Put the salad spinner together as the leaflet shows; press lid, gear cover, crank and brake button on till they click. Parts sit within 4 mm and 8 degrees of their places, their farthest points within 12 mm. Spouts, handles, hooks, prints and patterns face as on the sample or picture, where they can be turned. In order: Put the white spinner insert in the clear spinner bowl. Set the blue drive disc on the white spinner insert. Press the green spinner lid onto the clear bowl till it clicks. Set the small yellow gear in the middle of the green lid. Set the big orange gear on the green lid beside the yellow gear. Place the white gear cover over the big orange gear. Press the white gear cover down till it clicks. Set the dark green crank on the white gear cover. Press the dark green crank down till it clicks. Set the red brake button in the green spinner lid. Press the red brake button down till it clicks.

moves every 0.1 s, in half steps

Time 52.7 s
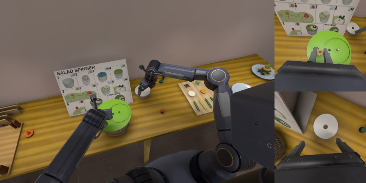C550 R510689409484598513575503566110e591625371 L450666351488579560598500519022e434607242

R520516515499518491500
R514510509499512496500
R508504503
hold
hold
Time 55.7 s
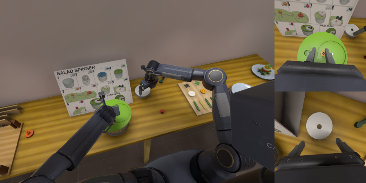C550 R512692412491599514581500558110e589626371 L457670358486579560597500523032e439598252

L400498484502478501500
L389508485503478503500
L387510484503478503500e486520478
L388508482503476503500e484522484
L390508483503476503500
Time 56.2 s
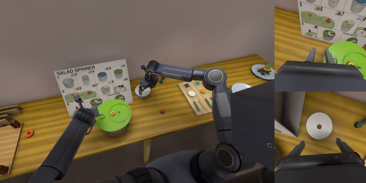C550 R512692412491599514581500558110e589625371 L425670354471577557590501544032e436603245

R503500499 L391508484503478503500
L388508482503476503500
L388508482503476503500
L393510484501478503500e477530507
L391512484501476503500e473536510
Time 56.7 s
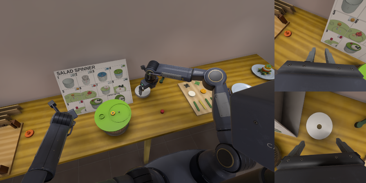C550 R512692412491599514581500558110e589626371 L397673350459575552580501561032e431609245

L395514485503476503500e474534514
L392518482503476503500e473536516
L394520482503478503500e472538520
L395520485503478503500e473542524
L395522485503478503500e471546528
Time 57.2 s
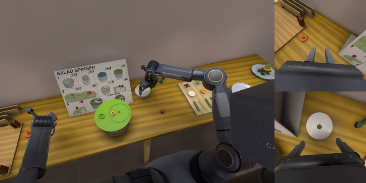C550 R512692412491599514581499558110e589626371 L364679345447573542563501578032e424619249

L396524483503476503500e472548533
L398526484503476503500e474550538
L404528484503478503500
L418524486501482503500
L442516490501486503500
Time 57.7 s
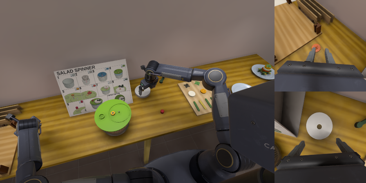C550 R512692412491599514581499558110e589626371 L337687341438572532546500589032e418632258

L463510496501492503500
L485500499501496503500
hold
hold
hold
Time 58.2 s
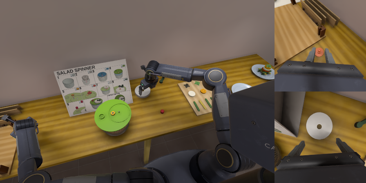C550 R512692412491599514581499558110e589626371 L331689340436571529542501591032e417635261

L503498499
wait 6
L503496499
L503494499
hold
hold
hold
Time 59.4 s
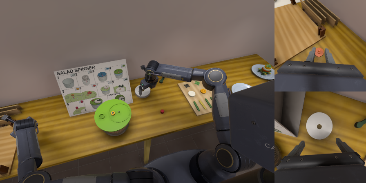C550 R512692412491599514581499558110e589626371 L331689340436571530542500591032e417635261

L500506500500500500507
L496516501
L486530504
L481544506503500499500
L485550506
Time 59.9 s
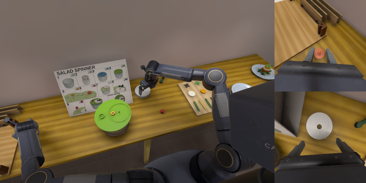C550 R512692412491599514581499558110e589626371 L328697341436571530542499591039e415640264

L493546502
R503498499 L501534498
L501522496
hold
L503500499
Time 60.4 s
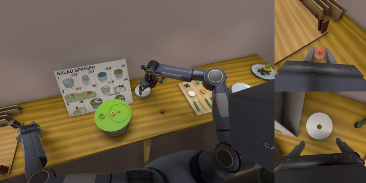C550 R512692412491599514581499558110e589626371 L327704342436571530542499591039e415645266

hold
hold
L503496499500498500475
hold
hold
hold
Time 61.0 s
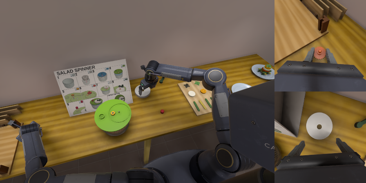C550 R512692412491599514581499558110e589626371 L327704342436571530542499591039e415645266

hold
hold
hold
hold
L503496499
L503486499
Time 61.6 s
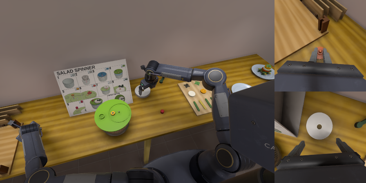C550 R512692412491599514581499558110e589626371 L327704342436571530541499591018e415645266

L503470499500502500500
L511444499500510500500
L523424502499518502500
L545416505499524502500e510462459
L569424507500526500500
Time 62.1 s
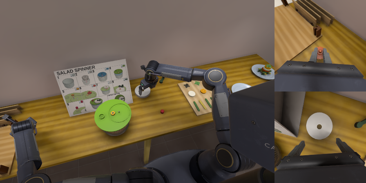C550 R512692412491599514581499558110e589626371 L334687343440571538554500584018e416637260

L588436509501526498500
L598452511501524498500
L606464511500520500500
L609474510500520500500
L611480509501520498500e525462464
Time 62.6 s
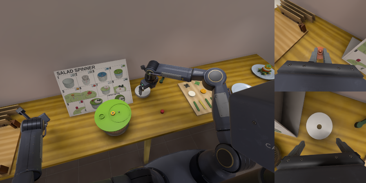C550 R512692412491599514581500558110e589626371 L361677345449571549570500571018e423623247

L611482509501520498500e524468468
L613482510500520500500e524468472
L613482510500520500500
L609482510501520498500
L609482510501522498500
